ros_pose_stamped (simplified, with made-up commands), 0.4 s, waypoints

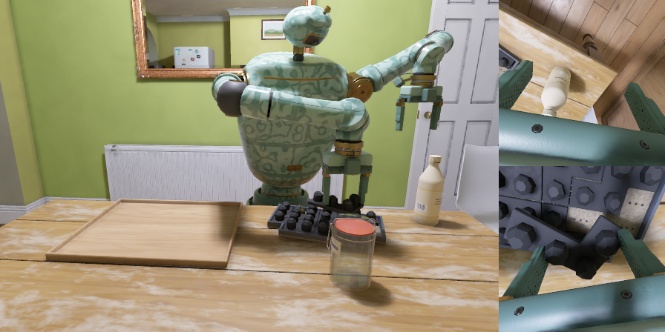R 556 -8 757, 0 0 -100, 12 99 0, 83. L 404 304 916, 0 0 -100, 0 100 0, 110. Base. Camera 1243 -393 1040, -95 19 -25, 20 98 0
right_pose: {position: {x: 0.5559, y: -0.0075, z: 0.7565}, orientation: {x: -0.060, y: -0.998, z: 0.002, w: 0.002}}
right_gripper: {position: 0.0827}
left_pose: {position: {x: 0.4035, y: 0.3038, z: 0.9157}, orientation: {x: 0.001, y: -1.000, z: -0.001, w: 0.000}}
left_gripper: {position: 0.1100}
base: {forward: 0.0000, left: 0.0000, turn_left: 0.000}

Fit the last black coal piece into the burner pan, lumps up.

right_pose: {position: {x: 0.5646, y: 0.0501, z: 0.7424}, orientation: {x: 0.113, y: -0.994, z: -0.003, w: 0.000}}
right_gripper: {position: 0.0730}
left_pose: {position: {x: 0.4035, y: 0.3039, z: 0.9156}, orientation: {x: 0.001, y: -1.000, z: 0.000, w: 0.000}}
